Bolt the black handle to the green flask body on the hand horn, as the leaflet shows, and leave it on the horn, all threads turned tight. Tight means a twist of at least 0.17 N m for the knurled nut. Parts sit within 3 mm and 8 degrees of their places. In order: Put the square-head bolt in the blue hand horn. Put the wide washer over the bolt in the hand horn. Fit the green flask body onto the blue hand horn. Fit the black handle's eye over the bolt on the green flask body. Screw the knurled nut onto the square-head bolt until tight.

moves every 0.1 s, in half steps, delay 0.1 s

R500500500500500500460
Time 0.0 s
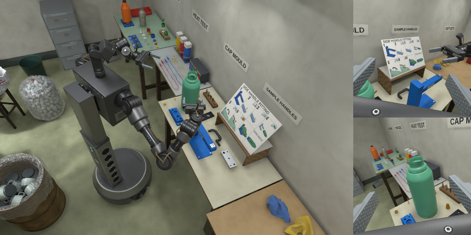C549 R536762518500515599600500500110e497793423 L474737576593507464463509407110e398758657

R494512510496498498460 L496496508
R485532528488496496460 L488488518498500500500
R473556547478494495460 L481480532496500500500
R465572559472494493460 L475476543496500500500
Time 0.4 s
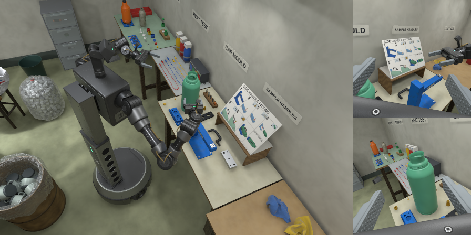C549 R535766522499520598600499502083e498793423 L472736578593507464463508407110e396757659

R462584565472496495460 L473472549496498500500
R462586563474498497469 L473472549496498502500
R462588563478500501500 L473470549496500502500
R462582565484502506500 L475472547496500500500
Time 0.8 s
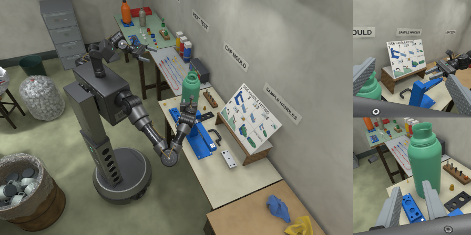C549 R527784535497539592600496505030e502788424 L467730588593507465464505407110e386754664

R462576573490506510500 L475472549496500500500
R464568581494510514500 L473472549496500500500
R464564585498514516500 L471474549496500500500
R466560585502516518500 L469476547496498500500
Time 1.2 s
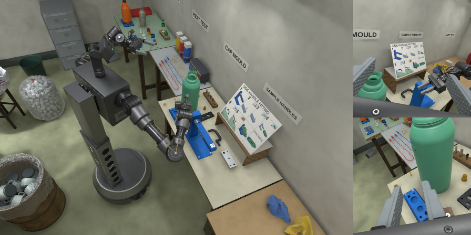C549 R519799551498545589600504500030e508789431 L461724598593506464464502407110e374753668

R468558587503518520500 L469476545496498500500
R468556591503522522500e489600600 L465476543
R468556593503524522500 L461478543
R468558591501526520500 L459482543
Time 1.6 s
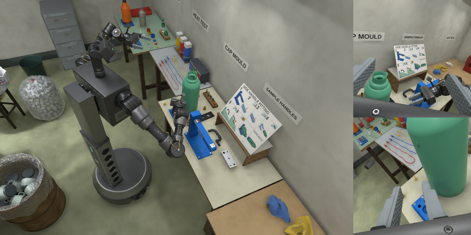C549 R513811569504543590597519486030e509805448 L455719607593505465465500406110e362753671

R468560587498526518500 L457484541
R468562585496528518500 L453486537
R470564583494528516500 L451488535
R470566581492528512500 L451490533502502500500
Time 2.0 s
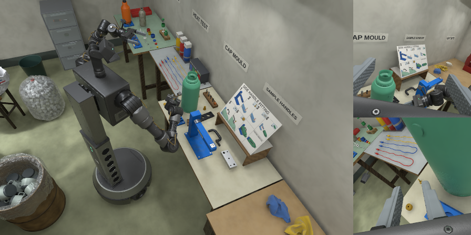C549 R506824587515546588590531468030e499824469 L445716616594505465465500406110e349753672

R474564575490528506500 L453494529504502500500
R480558569488526502500 L457496525
R486552560488522498500e392542571 L459498521504500500500
R493546552486520494500e427524560 L462498517
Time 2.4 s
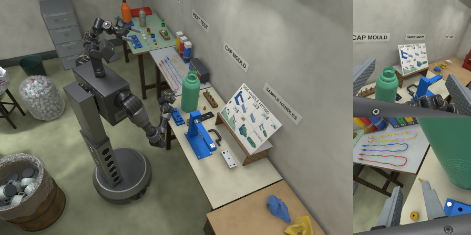C549 R501837603528553580581532451030e479838488 L436715622593506464464502407110e336754671

R497544546486518490500 L466498515504500500500
R501540544486516488500e543480549 L468500513
R509542550484516482500e584456568 L464500517504502498500
R520542564481518476500e599436600 L457500521504502498500
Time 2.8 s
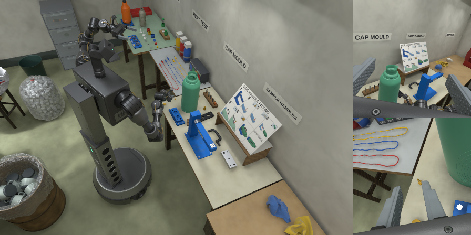C549 R500846614540558571576521439030e474839500 L428715625593507465464504407110e326755669

R526544565483516474500e577434604 L453500523504500500500
R525548555485510478500e530456581 L453500521504500500500
R517550536490506486500 L462498515
R506546514 L474498509504502500500
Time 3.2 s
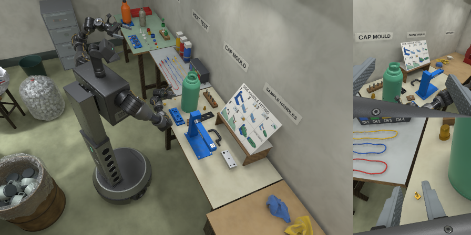C549 R505855626556558559572502430030e488827519 L418715630593507464464507407110e313756665

R500532504 L486498504
R500516500 L494500502
R500504500500500500500
hold
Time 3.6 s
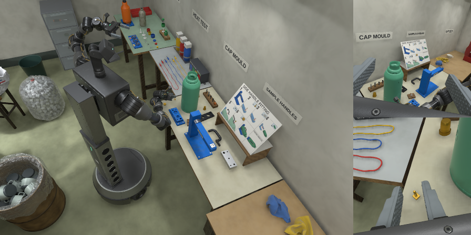C549 R505861627557558558571500430030e485828522 L416715631593508464463509407110e308756663

hold
R502514504
R508530510
R512540514500498500500
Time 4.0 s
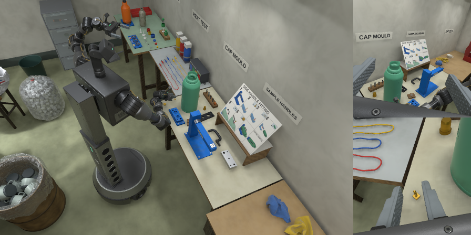C549 R506863628558557558571500430030e485828522 L416715631593507464463509407110e308756663

R512540516
R510536512
R508526508
R506516506
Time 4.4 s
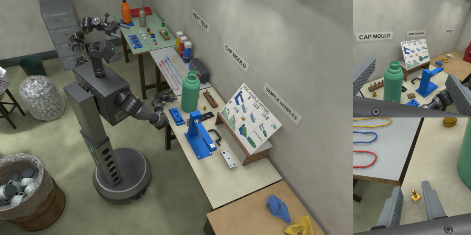C549 R508871631557557559572500430030e481829524 L416715631593507464463508407110e308756663

R506510504
hold
hold
hold
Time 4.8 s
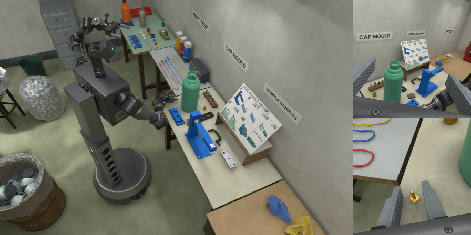C549 R509873631557557559572500430030e481828524 L416715631593507464463508407110e308756663

R500500500500500500469
hold
hold
hold
hold
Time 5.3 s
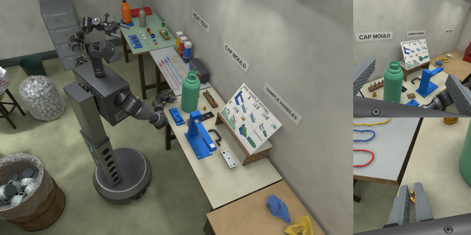C549 R509873631557557559572500430004e481828524 L416715631593507464463508407110e308756663

hold
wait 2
R500474498
R498446498
R488420498500494500500
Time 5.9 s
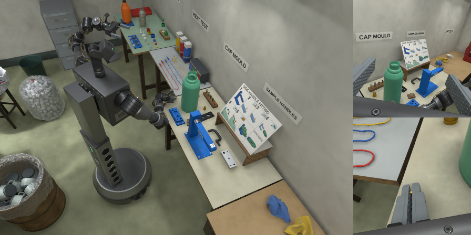C549 R509869631557557559572500430003e483828524 L416715631593507464463508407110e308756663

R474412497500486500500e528494481
R456420495500476500500
R442436493500468500500
R436444492500462500500
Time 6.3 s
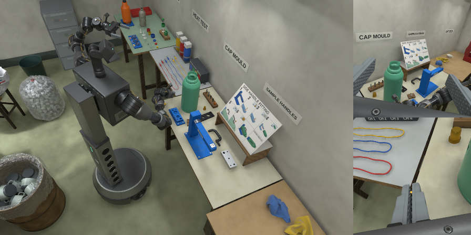C549 R504854631551558564578500438003e487827521 L416715631593507464463509407110e308756663

R434448490500462500500
R434450490502462500500
R434452490502464502500
R446460491500470502500e454526491
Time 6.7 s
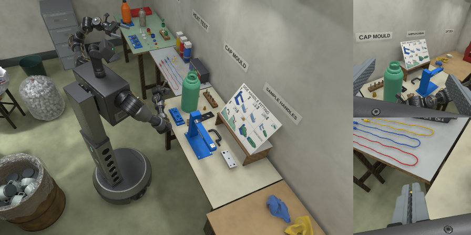C549 R488842628530557576593500464003e485831512 L416715631593507464463509407110e308756663

R460472493500478500500
R478486497500486500500
hold
hold
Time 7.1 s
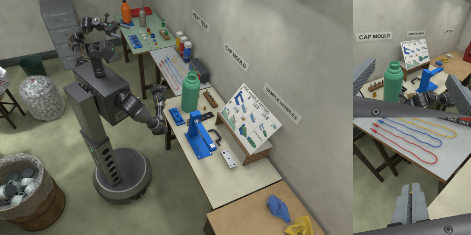C549 R481836627520557580597500476003e480834512 L415715631593507464463508407110e308756663

hold
hold
R498494500 L500494500e496492498
R500482500e498482500 L500482500e496480498
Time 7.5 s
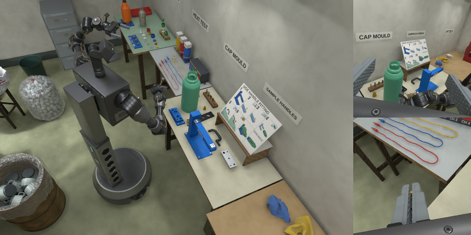C549 R481837627519557580597500477003e479834512 L416715631593507464463508407110e308756663

R500464500e498466500 L500464498e498466498
R500452500e498456502 L500452498e502456500
R500446498e498454504 L500446498e504450502
R500448498e498456504 L500448500e504452502
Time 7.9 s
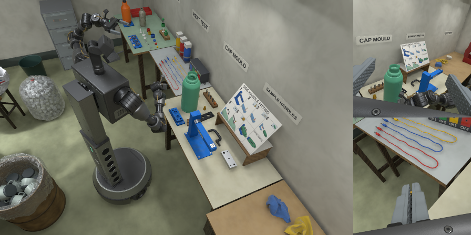C549 R481828627519557580597500477003e479828513 L416707631593507464463509407110e308750663

R502458500e500456500 L500458500e500458500
R502472500e504460494 L502472500e492466496
Le494486496
hold
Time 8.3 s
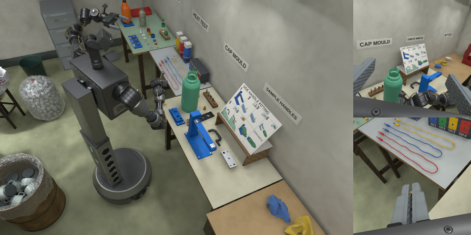C549 R481821627519557580597500477003e479818512 L416699631593507464463509407110e307740662

hold
hold
hold
hold
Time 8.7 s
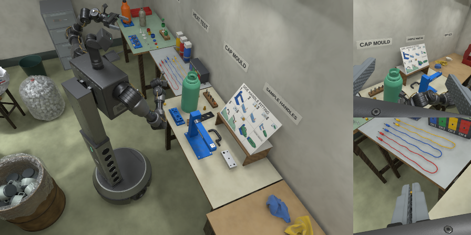C549 R481821627519557580597500477003e479818512 L416699631593507464463508407110e307740663

B500500493
B500500478
B500500461
L506500498 B500500447
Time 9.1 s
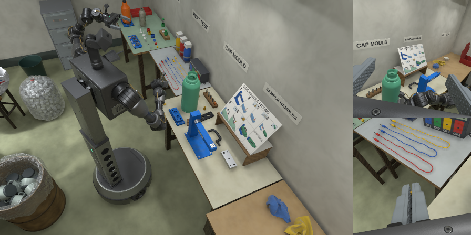C549 R485821623523557579596500473003e479818510 L420699630591507460459509409110e311740665

R506500496 L508500496 B500500438
R504500496 B500500434
B500500437
R498498500500502500500 B500500443
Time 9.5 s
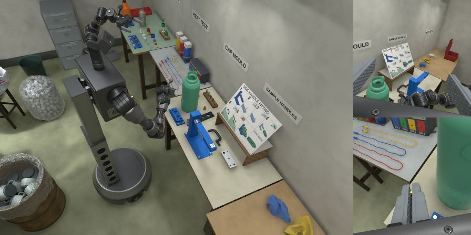C549 R504821602536557573590500455003e476818493 L441699621582508443443508418110e338740675

B500500455
B500500472
R498500502
R496500504 L494498504
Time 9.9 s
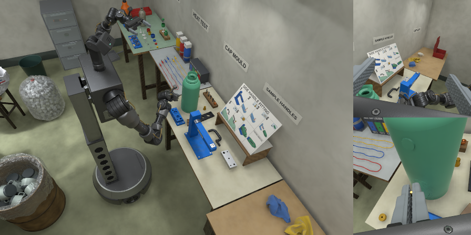C549 R512821587545557568583500445003e471818481 L452699613575508434434508426110e360740680

hold
hold
hold
hold
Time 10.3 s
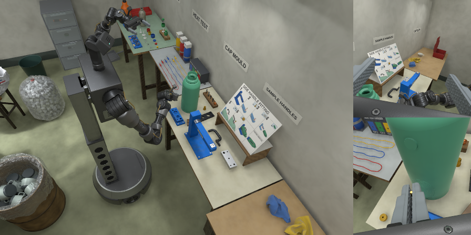C549 R511821588545557568583500445003e471818481 L451699614575507435434509425110e360740680

hold
hold
R500498496
R507492476500506500500
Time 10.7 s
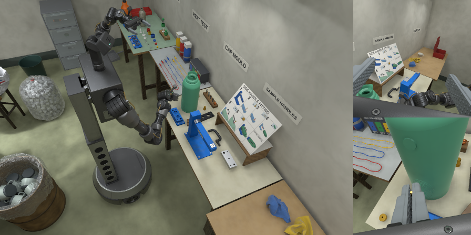C549 R512821588545557568583500445003e471818481 L451699614575507435434508425110e360740680

R515484450500514502500
R522476423498520504500
R526472407498524504500e475514467
R527468399498526504500e461522475
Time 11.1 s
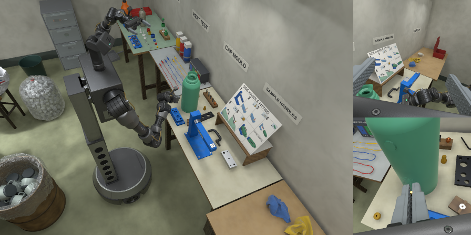C549 R515817576551558563577501436003e470819476 L451699614575507435434508425110e360740680

R527466399500526502500e438526498
R529466399498528502500e419528524
R529468397498528504500e421522536
R529468397498528504500e445512527
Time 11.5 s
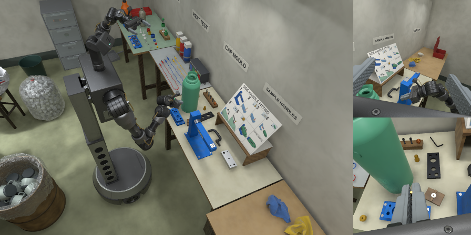C549 R521811556560560552564503423003e457825476 L451699614575508435434509425110e360740680

R533470395498528502500e474504509
R537474393498530502500e500502490
R541476393498530502500
R543480397498530500500
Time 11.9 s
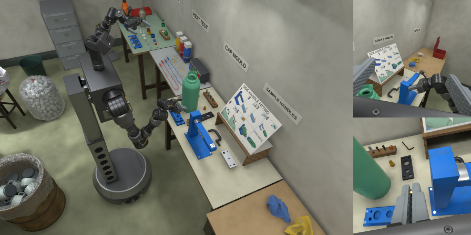C549 R527805534568562539547503412003e448827480 L451699614575507435434509425110e360740680

R545484397498532500500
R551488397498532498500
R554492401498532498500
R556496401498532496500
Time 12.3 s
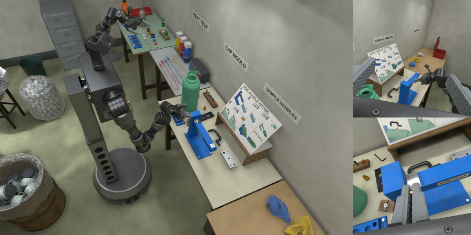C549 R537802513575562522527502404003e453826472 L451699614575507435434509425110e360740680

R556498403500532496500
R558500403498532496500
R556500405498532496500
R556504403498532496500
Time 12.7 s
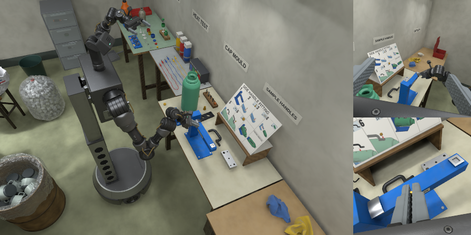C549 R550802490580559501501500400003e464820451 L451699614575507435434509425110e360740680

R554512407500530496500
R546522421500526498500
R534530437500522498500
R521534463500514498500
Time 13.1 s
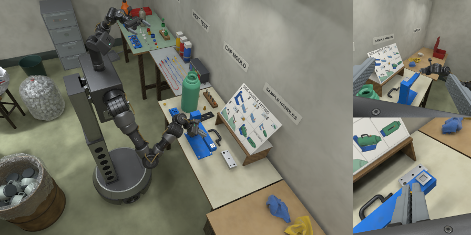C549 R559805475580558487483500401003e470813436 L451699614575507435434509425110e360740680

R511532480
R502522494500502502500
hold
R498502502
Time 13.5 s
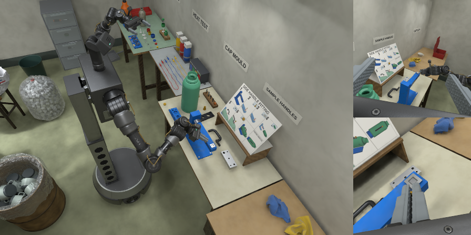C549 R561811471580558482479500402003e475803423 L451699614575508435434509425110e360740680

hold
hold
R518504496
R536508493500498498500
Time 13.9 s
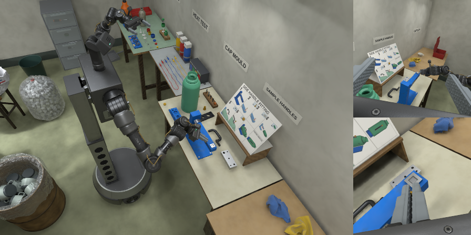C549 R562811471580558482479500402003e475803423 L451699614575507435434509425110e360740680

R548512491
R548516491
R538518493
R528516495
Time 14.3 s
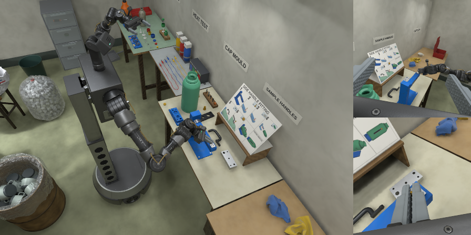C549 R571814469580557483479500402003e482794419 L451699614575508435434508425110e360740680

R514512496
R506510498
hold
hold
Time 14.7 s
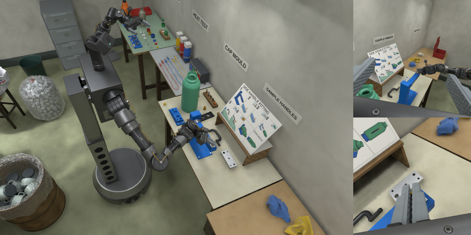C549 R574816468580557483479500402003e485789416 L451699614575507435434509425110e360740680

hold
hold
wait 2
R498504500502498502500
R498506500
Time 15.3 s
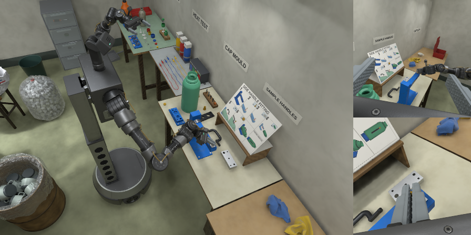C549 R574816468580557483480500402003e485789416 L451699614575507435434509425110e360740680

R498506500
R500502500
R500504500
R500506500
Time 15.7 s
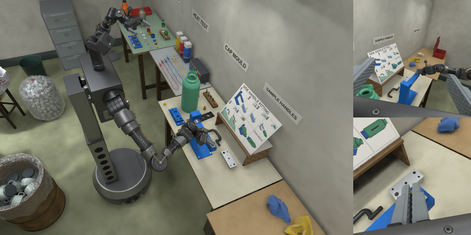C549 R574818469580558484480501402003e484790416 L451699614575507435434509425110e360740680

R500508500
R500500500
hold
hold
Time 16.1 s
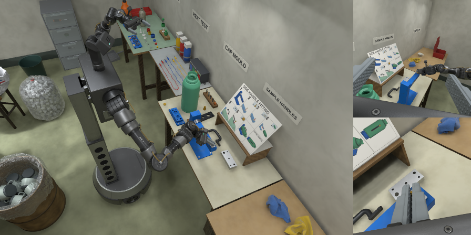C549 R574817469580558484480501402003e484789416 L451699614575507435434509425110e360740680

hold
hold
hold
R500488502
R494478502
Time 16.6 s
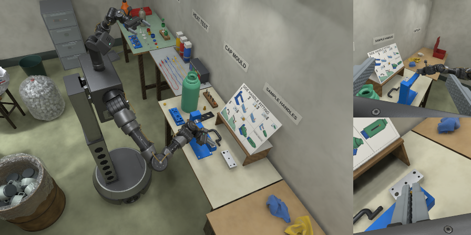C549 R574817469580558484480500402003e484790416 L451699614575507435434509425110e360740680

R480476505
R464478507498502498500
R456482507
R456486507
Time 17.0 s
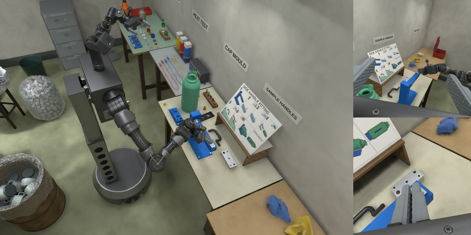C549 R567812470581557483480500402003e480797420 L451699614575507435434509425110e360740680

R464492507500502500500
R474492505
hold
R496500500
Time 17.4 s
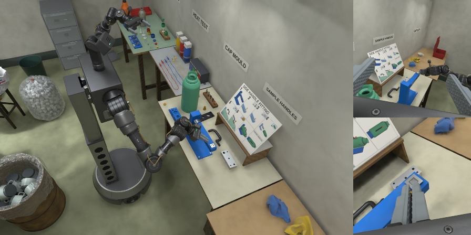C549 R562811471580557483479500402003e476802422 L451699614575507435434509425110e360740680

hold
hold
R500500500
R508502498
R524506495
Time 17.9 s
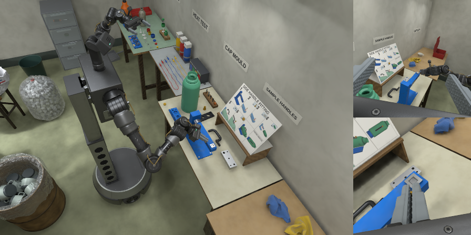C549 R562811471580557483479500402003e475802423 L451699614575507435434509425110e360740680

R540510493
R548516489500498502500
R544518489
R532516493
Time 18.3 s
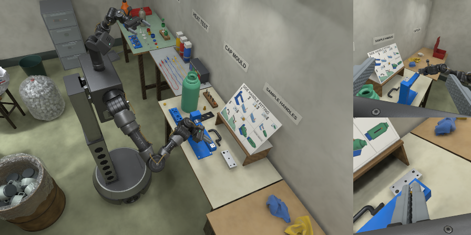C549 R570813469580557483479499402003e482794419 L451699614575507435434508425110e360740680

R520512495
R510512498
R504508498
R500504498
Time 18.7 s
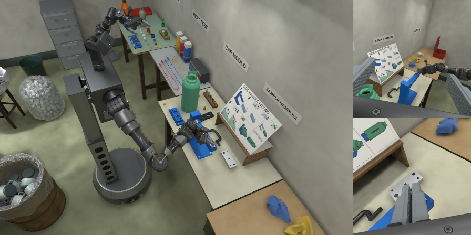C549 R574816468580558483480500402003e485790417 L451699614575507435434509425110e360740680

hold
hold
hold
R500500502
R500502502
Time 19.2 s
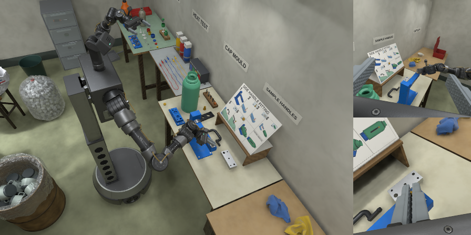C549 R574817468580558483480500402003e485789416 L451699614575507435434509425110e360740680

R500504502
R500504500
R500504500
R500506500
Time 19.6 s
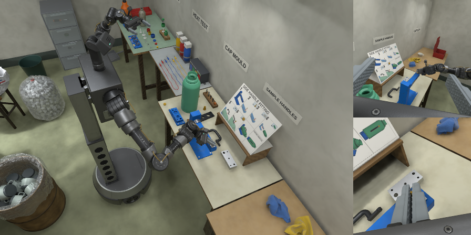C549 R574817468580558483480500402003e485789416 L451699614575507435434509425110e360740680

R500506500
R500500500
hold
hold
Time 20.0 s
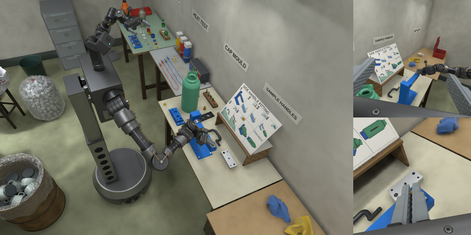C549 R574818468580557483480500402003e486788416 L451699614575507435434509425110e360740680

hold
hold
hold
R498488502
R494478502
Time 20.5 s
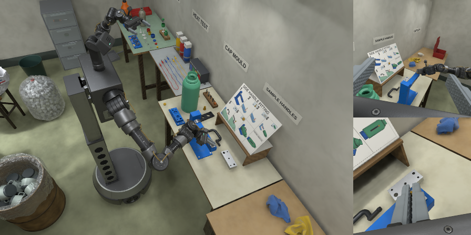C549 R574817468580558483480500402003e485788416 L451699614575507435434509425110e360740680

R478476505
R464478507500502500500
R456482509
R456486509500502498500
